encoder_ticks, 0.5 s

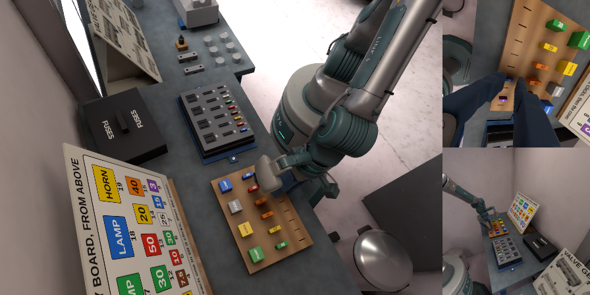R joints -48 10 124 -17 36 144, 367 312 913, 26 3 -96, 96 13 26, 21. Torso joints 64. Camera 602 475 1524, -19 -45 -88, -96 26 7
1500,2158,3458,1853,2455,3681,21,64

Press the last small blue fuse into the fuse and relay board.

1501,2161,3461,1852,2450,3681,21,64
